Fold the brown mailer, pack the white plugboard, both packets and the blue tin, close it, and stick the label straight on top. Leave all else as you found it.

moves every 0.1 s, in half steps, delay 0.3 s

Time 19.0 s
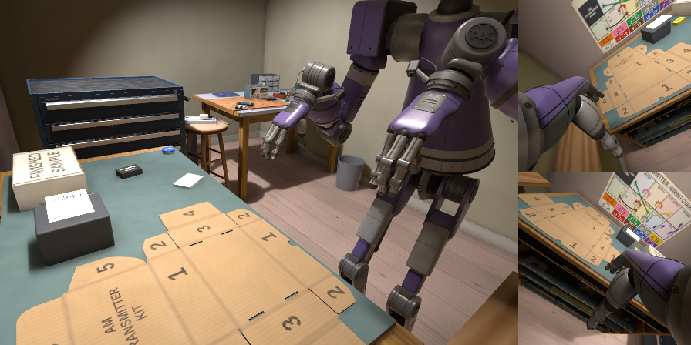C523 R526569443500600500421500438096t515488623i521606624m504606625r487607622e572569507 L562548363500600500579500562096t515512623i521394624m504394625r488393622e645524345

hold
R500508500e499506503 L500510500e498520504
R501528502502500499500e496520505 L500528500502500499500e489554509
R505556504504500495500e495538510 L501546502e484586512
R509580506506500491500e503548512 L501552502e481598515
R510590508508500490500e513550513 L500550500e481594515
R511586510506500491500e515548512 L500546500e481588515
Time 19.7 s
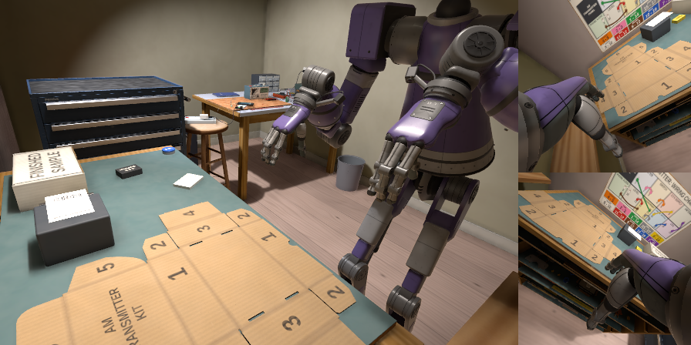C523 R526573443501600501421501438096t515488623i521606624m504606625r487607622e572571508 L562552364501600501579499562096t515512623i521394624m504394625r488393622e644529346

R509566506506500494500e506548506 L499532498e477578512
R505536504502500496500e495540496 L499514498498500501500e471562511
Le478536510
hold
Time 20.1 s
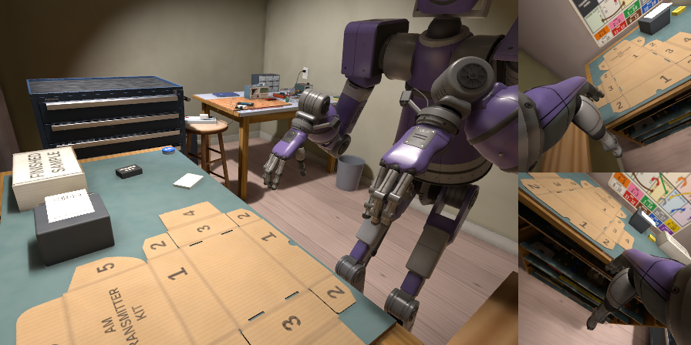C523 R529592445508599506422510439096t515488623i521606624m504606625r487607622e574583511 L562563364501600501579499562096t515512623i521394624m504394625r488393622e640552350

hold
hold
hold
R500502500 B501499501
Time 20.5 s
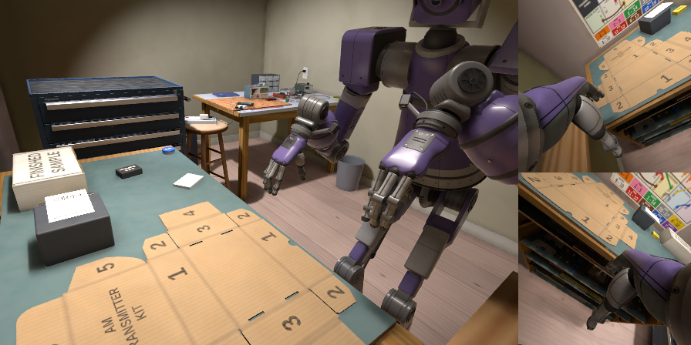C523 R529594445508599506422511439096t515488623i521606624m504606625r487607622e573586510 L562563363500600500579500562096t515512623i521394624m504394625r488393622e637557351

B502495503
B504490507
B507484511
B509479514
B511475517
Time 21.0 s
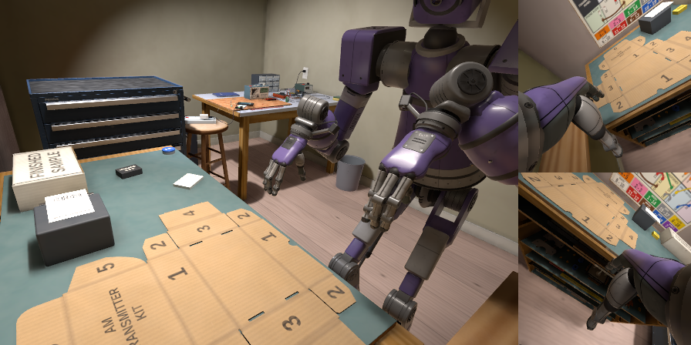C523 R528594445508599507422511438096t515488623i521606624m504606625r487607622e571586511 L562563363500600500578500562096t515512623i521394624m504394625r488393622e637557352

B513471520
B515468522
L498500501 B516466524
B517464525
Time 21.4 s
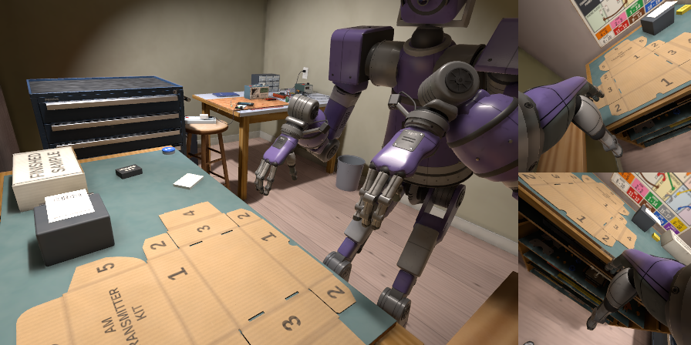C523 R520594446508599507425511435096t515488623i521606624m504606625r487607622e559586513 L557563365500600500575500566096t515512623i521394624m504394625r488393622e632557357

B518462527
B518461527
B517462526
B516464525
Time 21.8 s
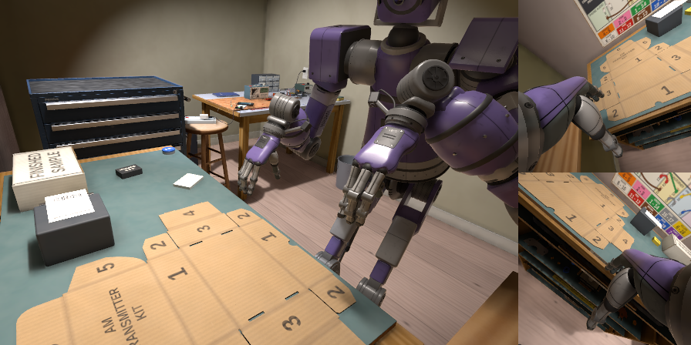C523 R507594445508599508430511430096t515488623i521606624m504606625r487607622e541586515 L550563368500600500571500571096t515512623i521394624m504394625r488393622e625557365

B515467523
B514469521
R502500499 B513472519
B511476517
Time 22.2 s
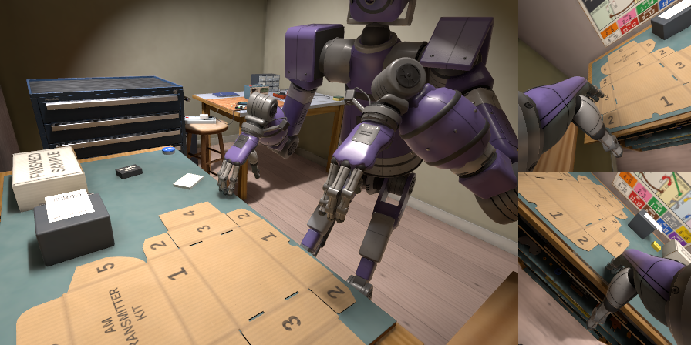C523 R493594444507599508435511425096t515488623i521606624m504606625r487607622e523586516 L542563370500600500565500576096t515512623i521394624m504394625r488393622e617557373

B509481514
B506486509
B503492505
hold
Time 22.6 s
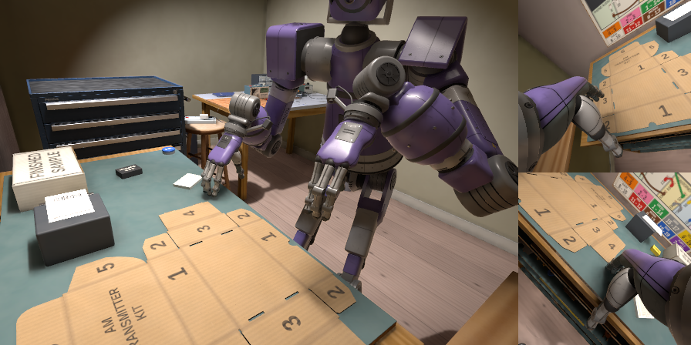C523 R483594442507599508439511421096t515488623i521606624m504606625r487607622e510586516 L536563371500600500561500579096t515512623i521394624m504394625r488393622e612557377

hold
hold
hold
hold
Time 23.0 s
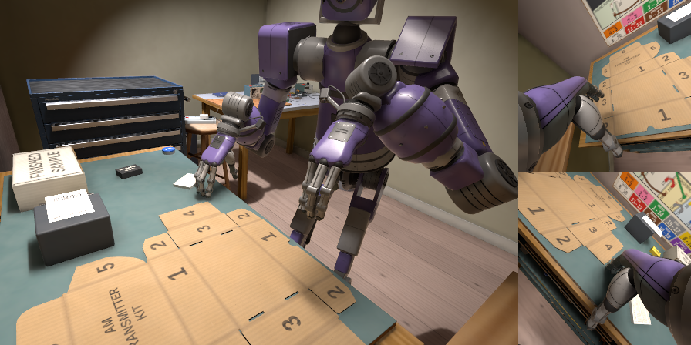C523 R481594441507599508440511420096t515488623i521606624m504606625r487607622e508586516 L534563371500600500560500580096t515512623i521394624m504394625r488393622e610557378

R480494458495494503500t500503501i500497501m500497500r500497500 L475510464492500505500t500497501i500503501m500503500r500503500
R459490414489486505500t500508501i500492501m500491500r500491500 L449522428486500511500t500492501i500508501m500509500r500509500
R447488391487482506500t500512501i500489501m500488500r500488500 L435530409483500514500t500488501i500511501m500512500r500512500
R447488391487482506500t500512500i500488500m500488500r500488500 L434528407481500515500t500488500i500512500m500512500r500512500
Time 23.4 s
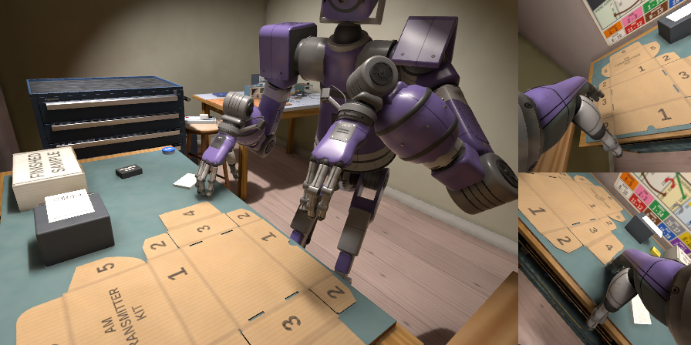C523 R481594441507599508441511420096t515488623i521606624m504606625r487607622e506586514 L534563371500600500560500580096t515512623i521394624m504394625r488393622e610557378

R449486395487484506500t500511500i500489500m500488500r500488500 L436526411479500516500t500489500i500511500m500512500r500512500
R449486395485484507500t500511500i500489500m500489500r500489500 L436526411479500516500t500489500i500511500m500511500r500511500
R449486395485482507500t500511500i500495500m500496500r500494500 L436528411481500515500t500489500i500505500m500504500r500506500e472504501
R447486394485482507500t500502500i500499500m500499500r500499500 L435528409481500515500t500498500i500501500m500501500r500501500
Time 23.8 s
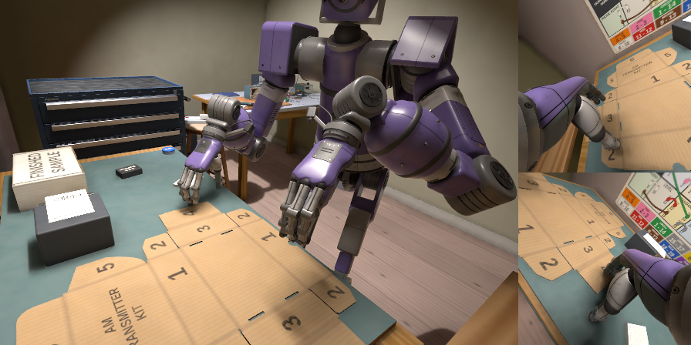C523 R472592422502600502449503414079t515500624i521594626m504594625r488595622e498585501 L522568354492599490559513579079t515500624i521406626m504406625r488405622e608558379

R448486393484482505500t500503500i500498500m500498500r500499500 L436528408479500516500t500497500i500502500m500502500r500502500
R448488393484482505500t501515498i500490499m500493499 L435528409479500516500t501485498i500510499m500507499
R448488396485484507500t500501500i500498500m500498500r500498500 L437528412479500516500t500499500i500502500m500502500
R448488396485484507500t500497500m500499500 L436528411479500516500
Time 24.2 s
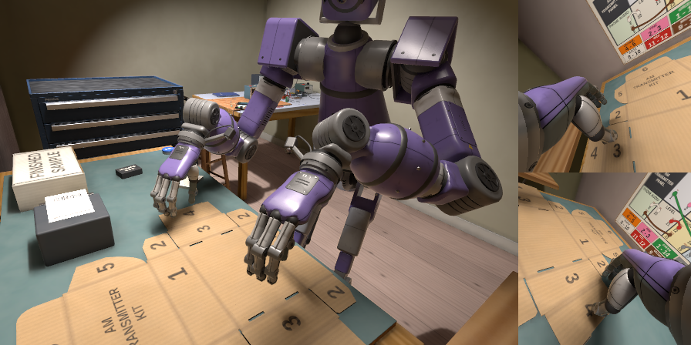C523 R461589400499600493460493409059t515511624i521585626m504586625r488585622e490581486 L509573336483596477557529577059t515489624i521415626m504414625r488415622e602559379

R450488396485484507500e469446432 L436528411481500515500t499508501m500498501
R451488401485484507500e463438438 L438526414481500515500
R467492438490490504500 L461516447487500509500
R487496475 L484508479493500504500
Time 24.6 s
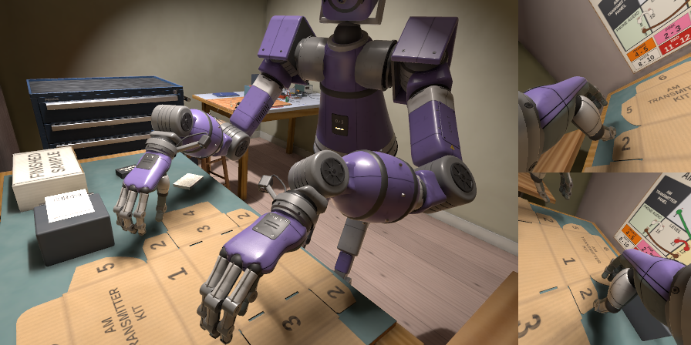C523 R449586375496598482474481405054t515513624i521582626m504582625r488584622e482569468 L494579314472588463553547571054t515487624i521418626m504417625r488417622e586558381

hold
L501498502
hold
hold
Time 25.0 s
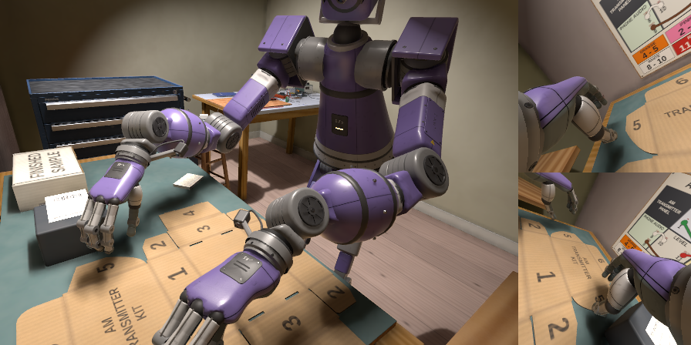C523 R443584364495597477480476405056t515511624i521583626m504582625r488584622e479563463 L487582305468584457551554567057t515489625i521417626m504417626r488417622e579556381

R501522502 L500522500
R501542502 L499542503
R501550502 L499548503
R500536500 L500536500
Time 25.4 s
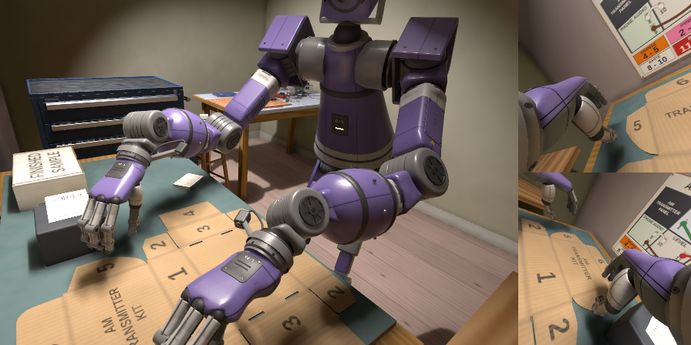C523 R443585364495597476480476405056t515511624i521583626m504582625r488584622e479564463 L487582305467584456550555567057t515489625i521417626m504417626r488417622e579557382

R501528502 L500528500
R501522502 L501522502
R498514501 L501514502
Lt500501500
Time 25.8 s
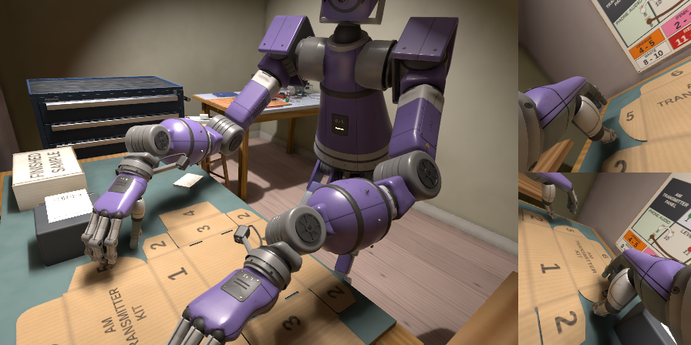C523 R444593364495597476480476405056t515511624i521583626m504582625r488584622e481566464 L487591305467584456551554567057t515489625i521417626m504417626r488417622e577559384

Lt500503500
hold
R501510497t499498501 L499506498t501504500
R507508493 L496506505t501505500
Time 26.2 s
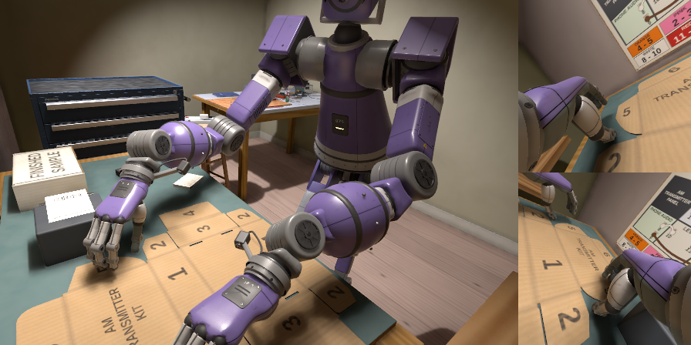C523 R444594364495597476480476405056t515512624i521583626m504582625r488584622e481566464 L487592305467584457550555567054t515486624i521417626m504417626r488417622e576559385

R513508487e500500500 L493504514
R519508485e497498499 L491504523t501506500
R522510486t504501500e499502503 L493504526t502506500
R531510497497498499500t507503500e506512513 L505504526502504499500t502507500e526512500
R537510514t508503500 L522506526502506499500e546512494
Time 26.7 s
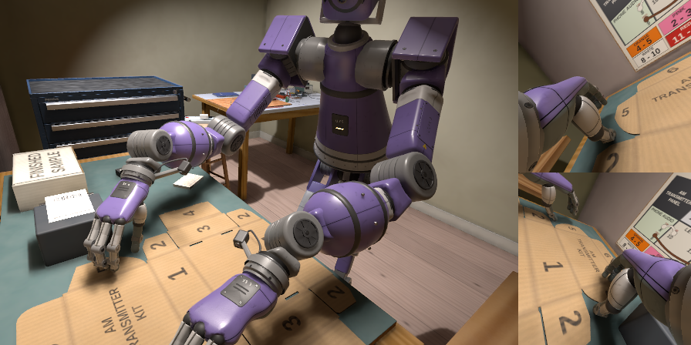C523 R445594363495597477480476405060t510508624i521583626m504582625r488584622e480565464 L486592307467584456551555567055t514487624i521417626m504417626r488417622e577560386

R542508528499496498500t509501500 L534506528502508499500t502507500e560514493
R546508535499496498500t508498500 L540506534502510496500t500507500e563516495
R550506541500496500500 L545506540504512495500e571512495
R556506550500494500500t504495501 L547506548504514495500t499507500
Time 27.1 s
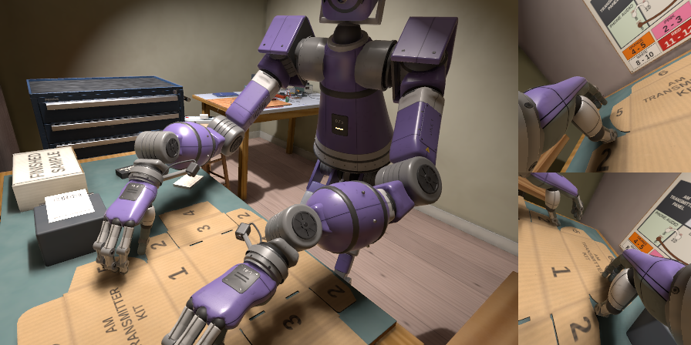C523 R451595364495597476481476405054t512514624i521583626m504582625r488584622e481568467 L488592312466584458552554566056t516488624i521417626m504417626r488417622e584563385

R563506562500492500500t503494501 L546508556504518495500t499508500
R567506576499492498500t502493501 L541508564504520495500
R573506591501492497500t501492501 L526508571504520495500t499508500
R576508604502492499500t500491500 L505508575505522492500
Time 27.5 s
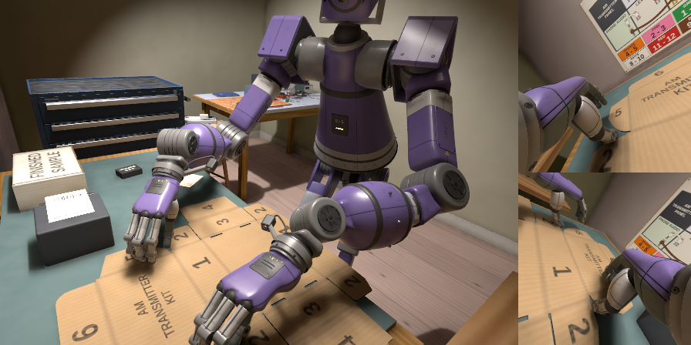C523 R461595372496597476485475404052t518515624i521583626m504582625r488584622e484575478 L497592321465586462559552562056t516488624i521417626m504417626r488417622e599565384

R584508617500490500500t500491500 L475508576505524492500t500508500
R590508618500490500500t499490500 L444508569506524494500
R596508598502490499500 L420510561507524493500t503507500
R594508566502490499500t500489500e545512564 L411510550506522494500t505506501e429482486
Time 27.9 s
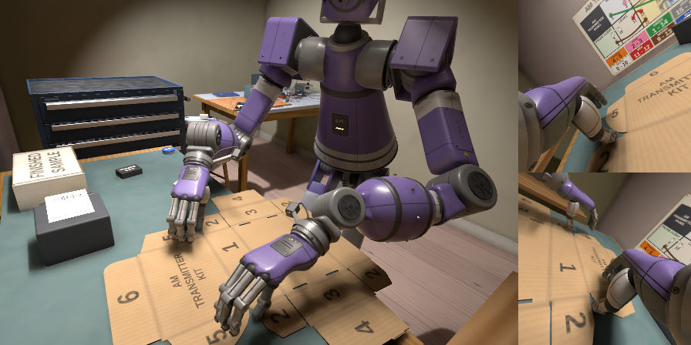C523 R476594391497597475490474404053t517515624i521583626m504582625r488584622e489581498 L500592335463588469570548553057t513489624i521417626m504417626r488417622e607564384

R590508530501490497500m500501500e546516528 L417512537506520494500t507503501
R584508505501490497500t503490500e543516501 L427512527504518495500t508502501
R573508489501492497500t506491500 L437514524505518497500t510499501
R562510482501494497500t508493500 L443514522503516498500t511497501
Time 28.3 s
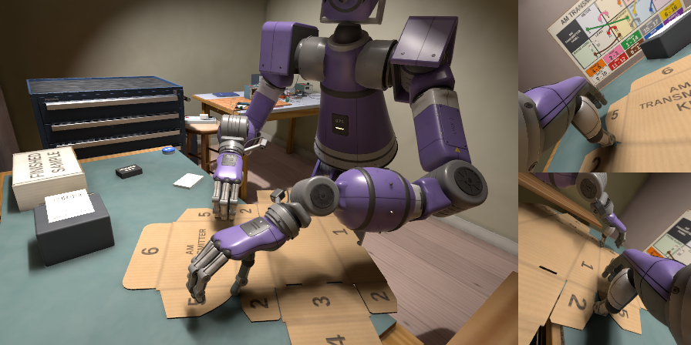C523 R493594407498597474496474404055t513512624i521583626m504582625r488583622e495583511 L487592346463590477579544544061t510493624i521417626m504417626r488417622e597562382

R552510481501494497500t510496501 L453514523503512498500t511495500
R545510481t511500501 L460514526502510499500t510494500
R538508481499496498500t510502501 L466512524503510501500t508495500
R529504482t505504500 L474510522503508501500t506497500
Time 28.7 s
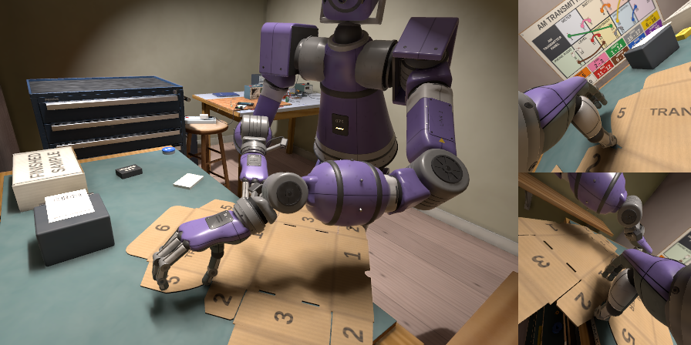C523 R509594406500597475502475403064t509504623i521583626m504583625r488583622e503586507 L473593351464592485586539534063t513495624i521417626m504417626r488417622e583555379

R517500489t502505500 L484508515t504498500
Rt499506500 L493506507500502500500t502499500
Rt498506500
Rt497506500 Lt500500501
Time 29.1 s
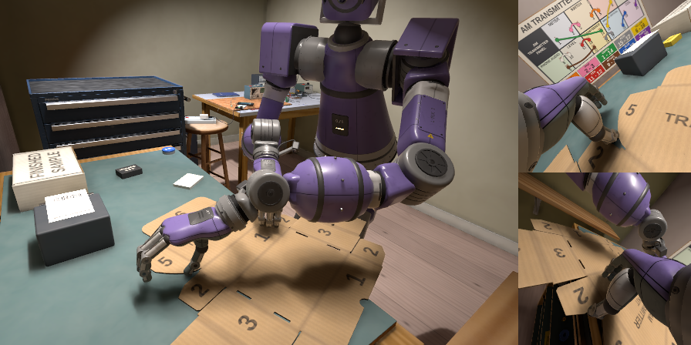C523 R516595402501597475505475403063t521505624i521583626m504583625r488583622e507588504 L467593356465593488588537529057t519489624i521417626m504417626r488417622e578554380

R497498499t497505500 L501502502
R492480503t497504500 L506484498t499500501
R482460505498500501500t497503500 L516464495t498501500
R454454499t498500500 L543454501500496500500t497501500
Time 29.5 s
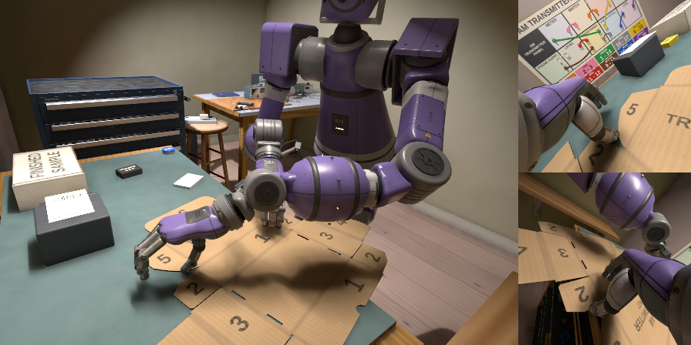C523 R517595402502597475505475403059t519509624i521583626m504583625r488583622e507588504 L466593356465593488588537529056t519488625i521417626m504417626r488417622e578554380

R425460486497502499500t499499500 L574460515502492499500
R405470470497502499500t499498500 L592470529502490496500t498501500
R403476460497504499500 L594476540502490496500
R400482448497504499500 L595482556502488496500e584510501
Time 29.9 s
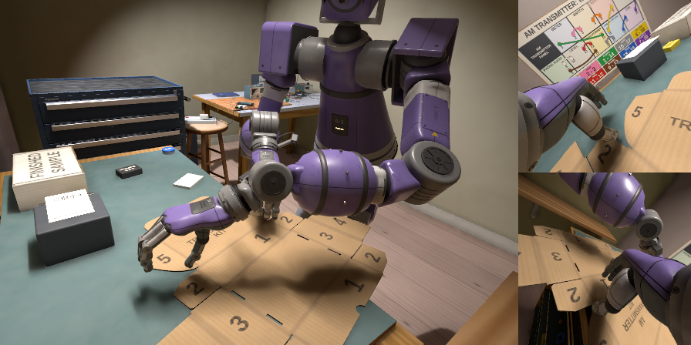C523 R510587402501596474505474404056t516512624i521583626m504583625r488583622e500586501 L472586356465593488588537530057t517489625i521417626m504417626r488417622e587554377

R411488438496504500500 L587490565502488496500
R419492429496504500500 L577494576503488493500
R427496419496504500500 L568498585503488493500
R439502408496504500500 L556502595504488495500
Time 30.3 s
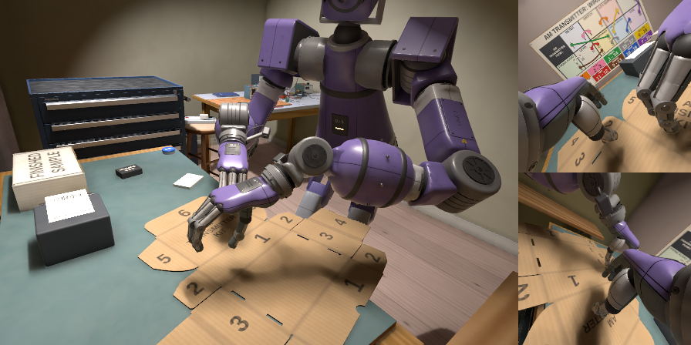C523 R492583395501596472503472404057t515511624i521583626m504583625r488583622e491582495 L490582364467594486586535537057t516489625i521417626m504417626r488417622e601556377

R451504401496504500500 L547506603504488495500e504536528
R464506395496504500500 L534510609503488493500e481542533
R475508390495504503500e490456418 L522514612501488494500e463548543
R487510387495504503500e479440423 L508516613502488496500e449554554
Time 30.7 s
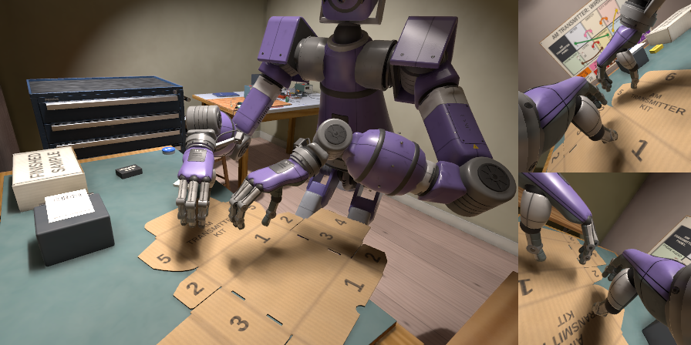C523 R475582375501595469500469405057t515511624i521583626m504583625r488583622e484575477 L505581383472595485583532546057t515489625i521417626m504417626r488417622e610563383

R493510393496504500500e478434429 L501518606502490496500e444550557
R499506432e489456453 L499512569502494496500
R502504473498502501500
L502500503
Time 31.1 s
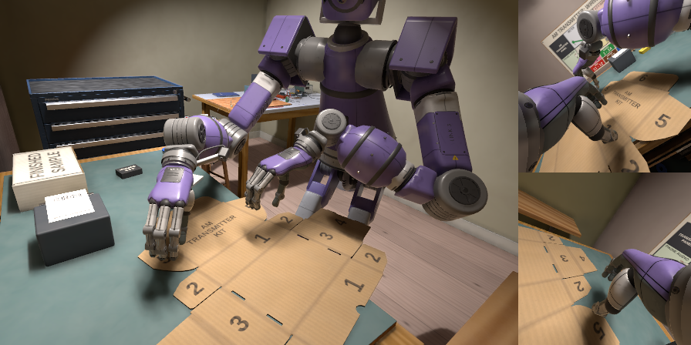C523 R470584353499594467498467406057t515511624i521583626m504583625r488583622e481563460 L510584405476596484579529554057t515489625i521417626m504417626r488417622e601573393

L500500500500500500500
hold
hold
R498524501 L500528500
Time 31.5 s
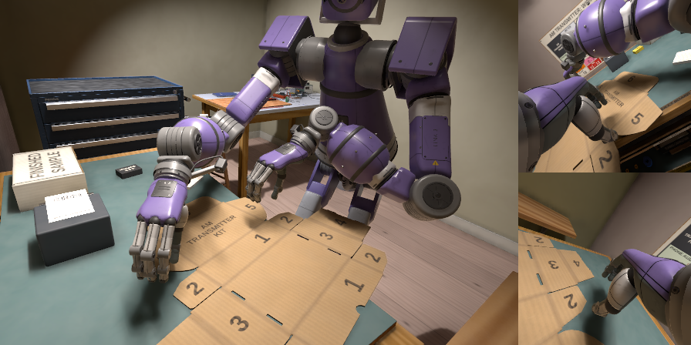C523 R470584347499594466496466406057t515511624i521583626m504583625r488583622e481561458 L510585412477596484579528555057t515489625i521417626m504417626r488417622e599574395

R496546500 L499554498
R497552502 L499556498
R498538501 L499540498
R508522505 L497524492
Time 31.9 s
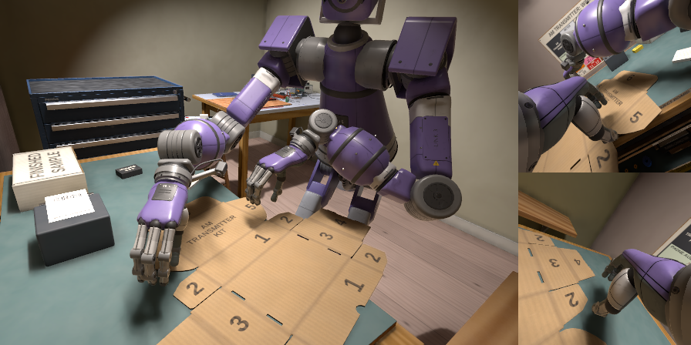C523 R469589347499594466497466406057t515511624i521583626m504583625r488583622e481562458 L510590411477596484579527555057t515489625i521417626m504417626r488417622e602575396

R516512511 L494512483
R521508515t501499500 L492504477e502488485
R521508518t503497500 L494502475
R509506525500498500500 L510500482500504500500
